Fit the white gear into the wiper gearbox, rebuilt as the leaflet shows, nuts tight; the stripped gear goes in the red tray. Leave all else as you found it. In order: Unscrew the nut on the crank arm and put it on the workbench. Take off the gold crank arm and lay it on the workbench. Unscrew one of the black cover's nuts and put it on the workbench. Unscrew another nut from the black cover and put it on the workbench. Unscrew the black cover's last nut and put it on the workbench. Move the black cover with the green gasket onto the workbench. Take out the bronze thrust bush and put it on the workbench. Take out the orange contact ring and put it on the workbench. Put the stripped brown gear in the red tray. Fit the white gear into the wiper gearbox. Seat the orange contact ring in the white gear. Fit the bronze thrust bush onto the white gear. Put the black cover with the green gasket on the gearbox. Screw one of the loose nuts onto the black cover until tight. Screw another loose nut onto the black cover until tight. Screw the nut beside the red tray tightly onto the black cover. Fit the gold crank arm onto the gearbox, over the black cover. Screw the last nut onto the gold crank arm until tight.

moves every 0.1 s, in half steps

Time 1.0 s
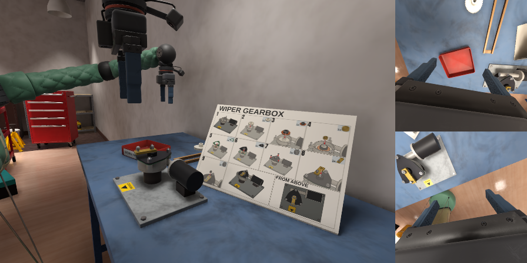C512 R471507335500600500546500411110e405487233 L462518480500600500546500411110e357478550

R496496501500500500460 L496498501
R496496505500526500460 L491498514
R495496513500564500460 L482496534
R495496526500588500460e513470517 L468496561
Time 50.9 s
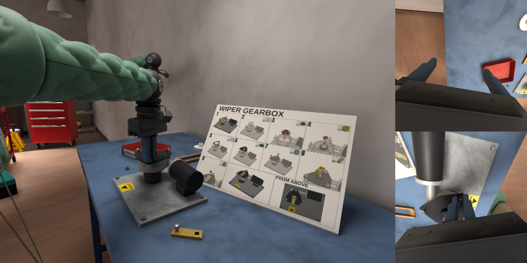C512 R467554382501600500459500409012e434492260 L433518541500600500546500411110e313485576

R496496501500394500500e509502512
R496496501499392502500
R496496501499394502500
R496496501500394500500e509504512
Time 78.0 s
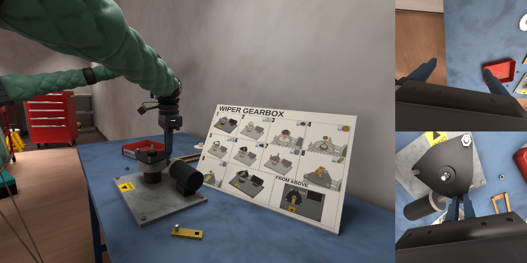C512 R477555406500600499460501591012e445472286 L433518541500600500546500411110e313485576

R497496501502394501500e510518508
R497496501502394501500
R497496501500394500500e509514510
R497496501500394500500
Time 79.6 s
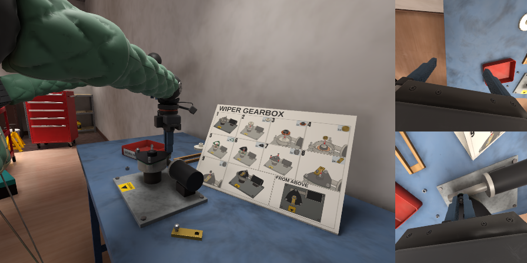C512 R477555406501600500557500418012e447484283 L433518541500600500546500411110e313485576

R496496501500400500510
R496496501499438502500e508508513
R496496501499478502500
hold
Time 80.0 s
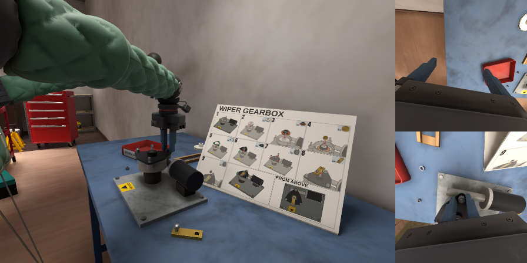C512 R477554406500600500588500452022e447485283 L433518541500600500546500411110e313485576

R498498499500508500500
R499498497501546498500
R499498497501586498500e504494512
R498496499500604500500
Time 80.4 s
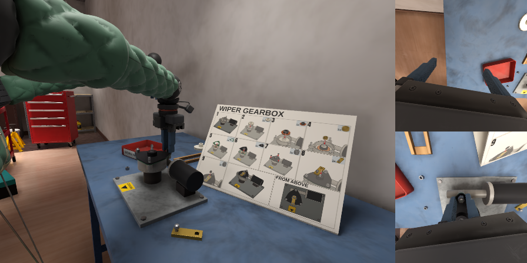C512 R477554406500600500568500427022e447484283 L433518541500600500546500411110e313485576

R497496501500606500500e506488519
R498498499500606500500
R498496499500606500500
R498496499500606500500e505492515
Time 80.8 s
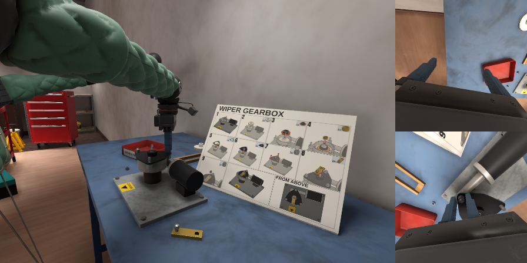C512 R477554406500600500496500400022e447482284 L433518541500600500546500411110e313485576

R498496499500608500500
R498496499500606500500e504490514
R496498499500608500500
R498496499501608498500e504488514
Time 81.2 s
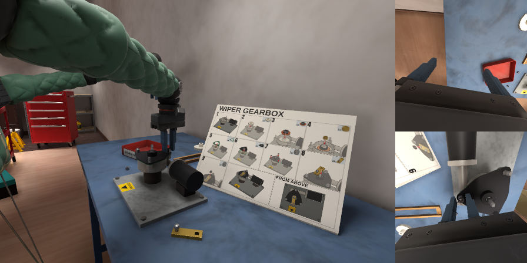C512 R477554406500600500425500434022e446479284 L433518541500600500546500411110e313485576

R498498499500608500500
R498496499500608500500e505488517
R497496501500606500500
R497496501501604498500e504488518
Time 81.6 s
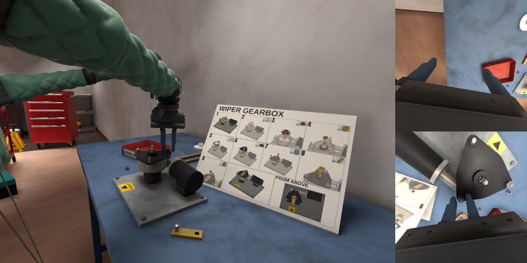C512 R477554406500600500400500509022e446476285 L433518541500600500546500411110e313485576

R496498499500606500500
R496496499500608500500e504486518
R498498499500606500500
R498496499500606500500e504486518
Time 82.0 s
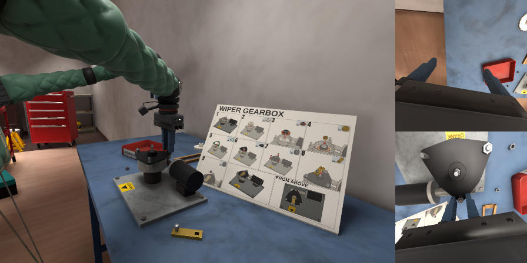C512 R477554406500600500438500578022e445473285 L433518541500600500546500411110e313485576

R499498497500606500500
R498496499498608499500e503484520
R498498499498608499500
R498496499500604500500e503484520
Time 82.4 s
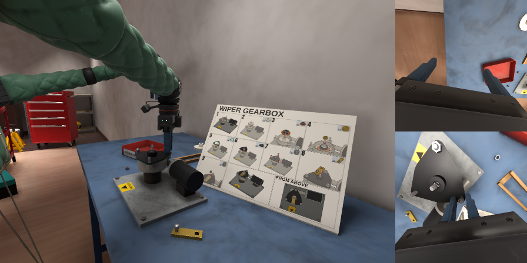C512 R477555406500600500504500600022e445470287 L433518541500600500546500411110e313485576

R498496499500606500500
R498496499500608500500
R498496499501600498500e503484522
R498498499500560500500
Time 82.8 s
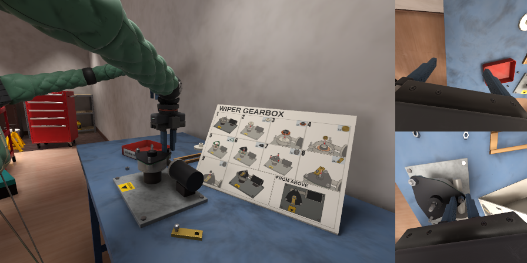C512 R477554406500600500579500561022e443465288 L433518541500600500546500411110e313485576

R496496499500522500500
R498498499
R498496499500500500486
hold
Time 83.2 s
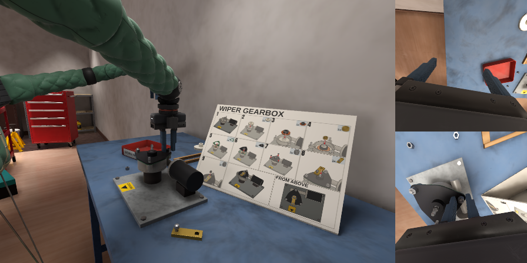C512 R477554406500600500585500553022e443465288 L433518541500600500546500411110e313485576

hold
hold
hold
R498498499500500500495
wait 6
R498500499500454500500
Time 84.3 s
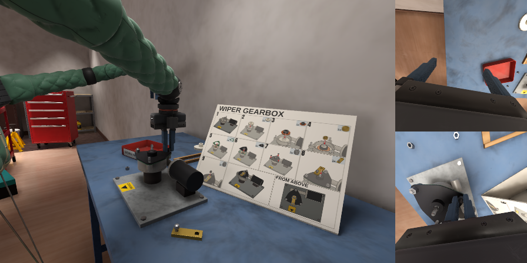C512 R477554406500600500583500556012e443465288 L433518541500600500546500411110e313485576

R498500499500410500500e512520508
R498498499500396500500
R498498499500394500500
R498498499500390500500e512522508
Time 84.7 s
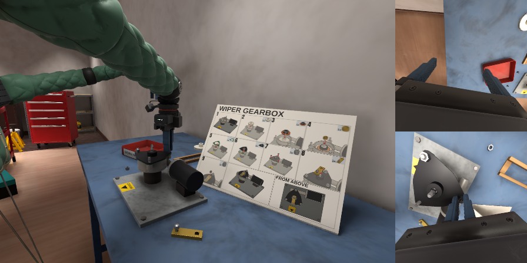C512 R477554406500600500518500598012e444469287 L433518541500600500546500411110e313485576

R498500499500392500500
R499500502500394500500e512520508
R499500502502392501500
R499500502502394501500e510520508
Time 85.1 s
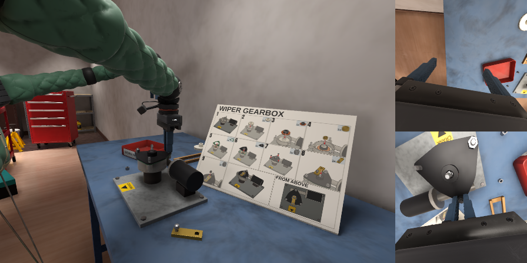C512 R477554406500600499442500582012e445473286 L433518541500600500546500411110e313485576

R499498502502392501500
R499498502502390501500e510518508
R497498501503392499500
R497498501503392499500e509518510
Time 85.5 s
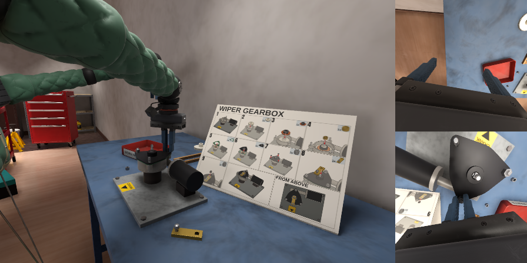C512 R477554406500600500403500525012e446476285 L433518541500600500546500411110e313485576

R497498503500390500500
R497498503500390500500e511518512
R497498503502392501500
R497498503502394501500e509516510
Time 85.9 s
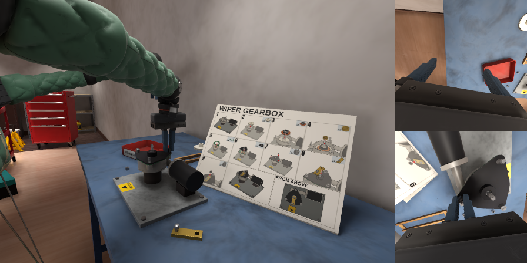C512 R477554406500600500421500439012e446479284 L433518541500600500546500411110e313485576

R495498502500392500500
R495498502500394500500e511516512
R495498502501394503500
R495498502499392502500e509516510
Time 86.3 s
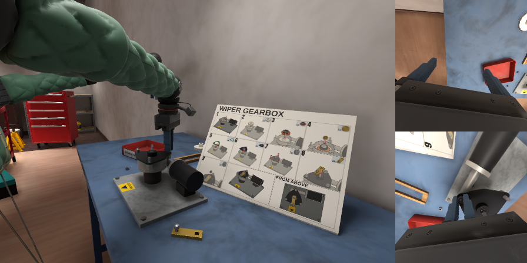C512 R477554406501600500479500402012e447482284 L433518541500600500546500411110e313485576

R496498501499392502500
R496498501499392502500e509512512
R496498501500392500500
R496498501500394500500e509512512
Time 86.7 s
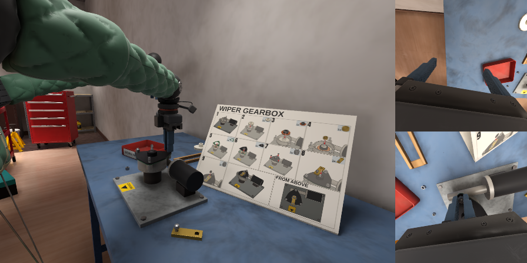C512 R477554406501600500565500424012e447484283 L433518541500600500546500411110e313485576

R496498501499402502510
R496500501500438500500
R496500499500478500500
hold
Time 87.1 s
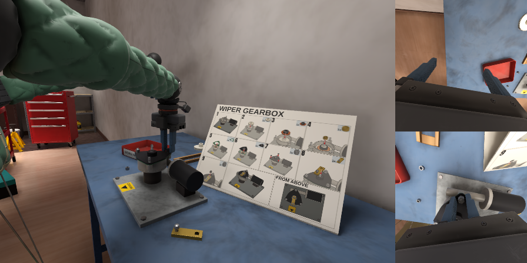C512 R477554406500600500588500453022e448486283 L433518541500600500546500411110e313485576

R497496501500508500500
R497496501500546500500e505494515
R498496499500588500500
R498496499500608500500e504492512
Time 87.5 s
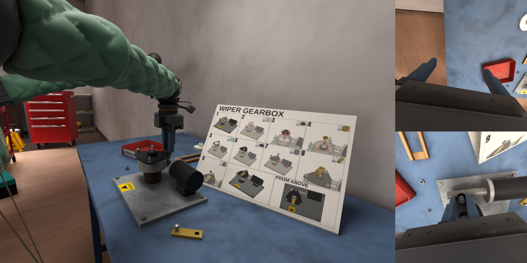C512 R477554406500600500559500419022e447484283 L433518541500600500546500411110e313485576

R498498499500612500500
R498496499500610500500e505488517
R498496499500612500500
R498496499501612498500e504490514
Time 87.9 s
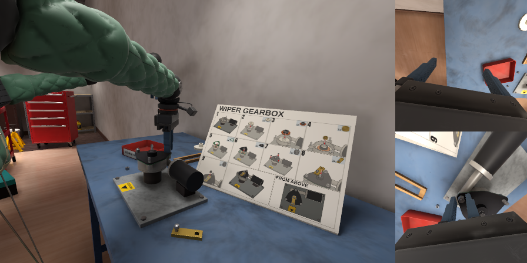C512 R477554406500600500491500400022e447482284 L433518541500600500546500411110e313485576

R496498499500612500500
R496496499500610500500e505490517
R498496499500612500500
R498496499501610498500e505490517
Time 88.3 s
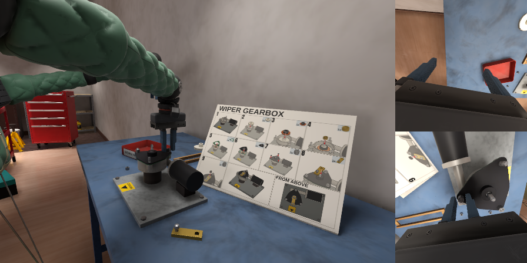C512 R477554406500600500414500450022e446479284 L433518541500600500546500411110e313485576

R498498499500610500500
R498496499500610500500e505488517
R498498499500610500500
R497498501500612500500e504486518
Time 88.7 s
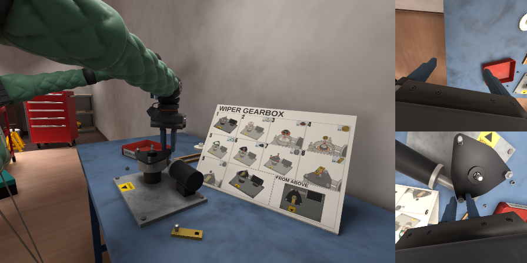C512 R477554406500600500405500530022e446476285 L433518541500600500546500411110e313485576

R498498499500614500500
R498494499499612497500e503484516
R496496499500610500500
R497496501500612500500e504484518
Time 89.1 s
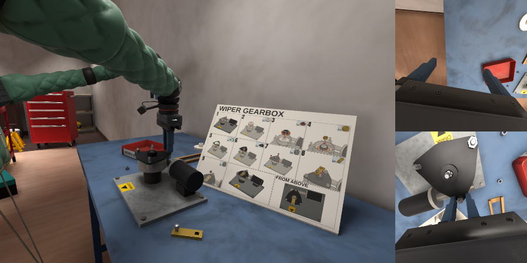C512 R477554406500600500459500591022e445473285 L433518541500600500546500411110e313485576

R499498497500602500500
R498496499500562500500
R498498499500524500500
hold
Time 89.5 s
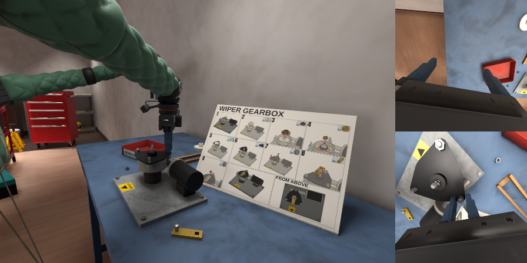C512 R477554406500600500497500600022e445471286 L433518541500600500546500411110e313485576

R498498499500500500486
hold
hold
hold
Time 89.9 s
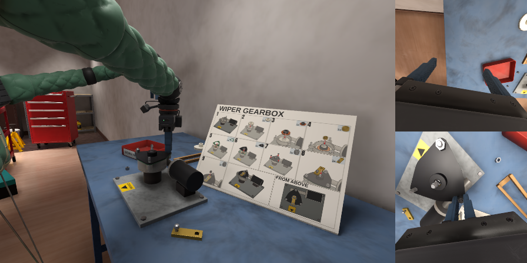C512 R477554406500600500497500600012e445471286 L433518541500600500546500411110e313485576

hold
hold
R496496501500498500495
hold
R496496501500500500500
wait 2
